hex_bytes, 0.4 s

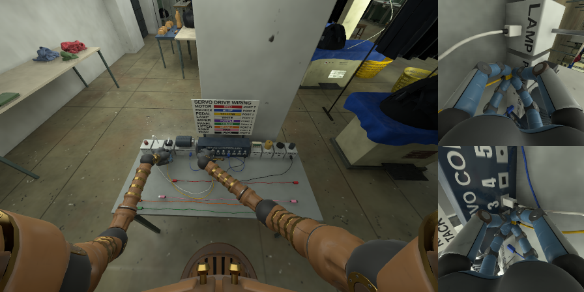R -87 917 672, -2 71 70, -74 46 -49, 9, tips 0 -12 175, 16 -6 177, -5 16 177, -10 0 174. L -390 920 685, 7 71 70, -71 -46 54, 13, tips 0 15 174, 17 4 176, -4 -18 176, -11 0 173. Base. Head 0 50. Camera 973, 0 77 64, 100 0 0

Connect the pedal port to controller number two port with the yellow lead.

7FA7FA807800800800FFF8008008008008008008008008008008008007FC803803800800800FFF800800800800800800800800800800800800800800800800800
